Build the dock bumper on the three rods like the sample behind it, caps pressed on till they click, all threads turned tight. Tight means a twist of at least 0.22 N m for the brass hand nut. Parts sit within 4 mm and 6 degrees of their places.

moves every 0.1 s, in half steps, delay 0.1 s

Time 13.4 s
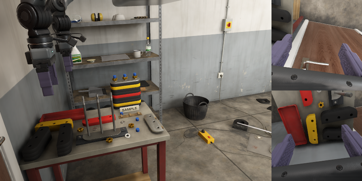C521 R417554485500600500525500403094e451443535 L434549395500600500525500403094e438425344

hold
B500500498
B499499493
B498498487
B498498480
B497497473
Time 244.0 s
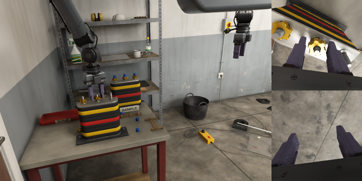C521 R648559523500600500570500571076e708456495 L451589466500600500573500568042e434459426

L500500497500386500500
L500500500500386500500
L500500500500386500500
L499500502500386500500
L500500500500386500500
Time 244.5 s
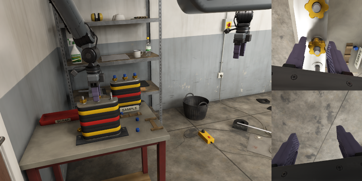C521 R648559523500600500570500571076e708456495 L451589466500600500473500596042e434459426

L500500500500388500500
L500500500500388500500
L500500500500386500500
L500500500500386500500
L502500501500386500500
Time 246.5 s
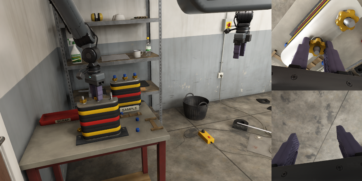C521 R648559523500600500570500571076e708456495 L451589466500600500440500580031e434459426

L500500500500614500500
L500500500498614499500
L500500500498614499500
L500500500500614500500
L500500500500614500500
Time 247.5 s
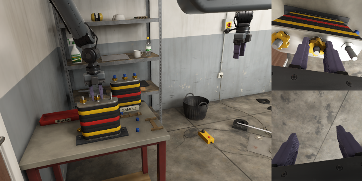C521 R648559523500600500570500571076e708456495 L451590466500600500600500503031e434458427

L500500500500614500500
Re502500501 L500500500500616500500e501504496
L500500500500614500500
L500500500500606500511
L500500500500566500500
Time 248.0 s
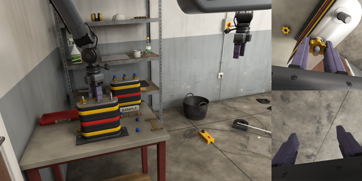C521 R648559523500600500570500571076e708456495 L451590466500600500550500413031e434459426

L500500500500524500500
hold
hold
hold
L498500499500450500500
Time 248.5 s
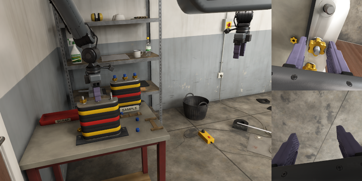C521 R648559523500600500570500571076e708456495 L451590466500600500532500405042e434459426

L498500499500402500500
L500500500500388500500
L502500501500386500500
L500500500500386500500
L500500500500388500500
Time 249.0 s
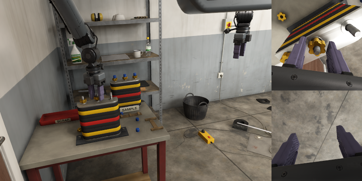C521 R648559523500600500570500571076e708456495 L451590466500600500597500477042e434459426

L500500500499386502500
L500500500499386502500
L500500500500386500500
L500500500500386500500
L500500500500386500500
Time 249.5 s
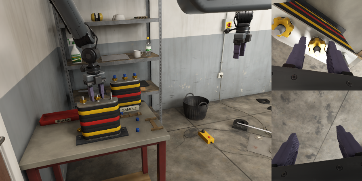C521 R648559523500600500570500571076e708456495 L451590466500600500565500576042e434459426

L502500501502386501500
L500500500500386500500
L500500500500386500500
L499500502499386502500
L500500500500386500500
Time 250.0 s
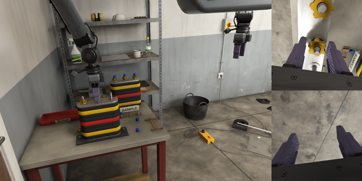C521 R648559523500600500570500571076e708456495 L451590466500600500463500593042e434459426

Re502500501 L500500500500386500500e501504493
L498500499500386500500
L500500503500386500500
L500500497500388500500
L500500500500388500500
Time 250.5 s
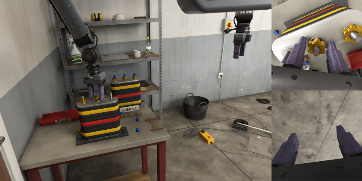C521 R648559523500600500570500571076e708456495 L451590466500600500400500510042e434459426

L500500500500386500460
L500500500500386500460
L501500498500396500460
L500500500500442500500
L500500500500498500500
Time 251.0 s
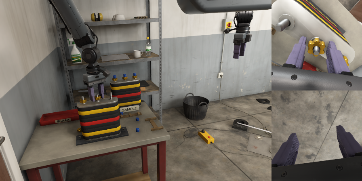C521 R648559523500600500570500571076e708456495 L451590466500600500431500428033e434459426

L500500500500548500466
L500500500500582500500
L500500500500600500500
L500500500500610500500
L500500500500614500500
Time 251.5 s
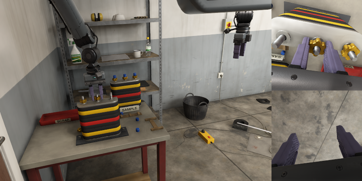C521 R648559523500600500570500571076e708456495 L451590466500600500400500495031e434459426

L500500500500614500500
L500500500500614500500
L500500500500614500500
L500500500500614500500
L500500500500614500500
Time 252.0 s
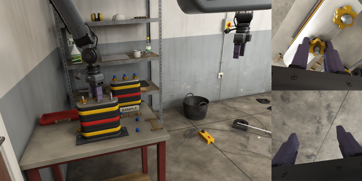C521 R648559523500600500570500571076e708456495 L451590466500600500449500586031e434459426

L500500500500614500500
Re502500501 L500500500500614500500e501504496
L500500500500614500500
L500500500500614500500
L500500500500614500500
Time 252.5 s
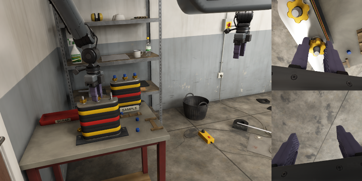C521 R648559523500600500570500571076e708456495 L451590466500600500553500585031e434459426

L500500500500614500500
L500500500500614500500
L500500500500614500500
L500500500500614500500
L500500500500614500500
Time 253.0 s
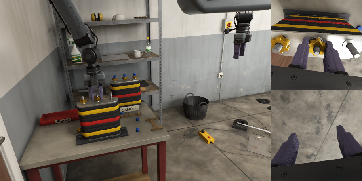C521 R648559523500600500570500571076e708456495 L451590466500600500600500492031e434459427

L500500500500614500500
L500500500500614500500
L500500500500614500500
L500500500500606500511
L500500500500566500500
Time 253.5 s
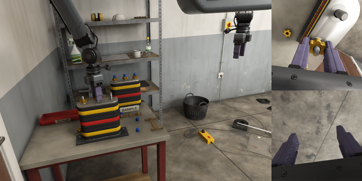C521 R648559523500600500570500571076e708456495 L451590466500600500541500409031e434459427

L500498500500522500500
L500498500500504500500
hold
hold
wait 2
L498502499500452500500
